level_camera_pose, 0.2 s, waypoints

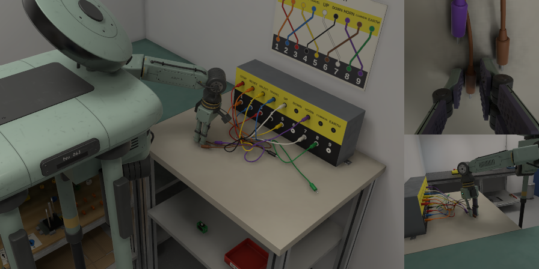R 32 976 1370, -15 99 8, -50 -1 -87, 19. Base. Camera 997, 2 58 82, 100 -3 0
R508744592485599508450499413019 B500500500

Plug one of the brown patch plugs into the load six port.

R508744593485599508450499413000
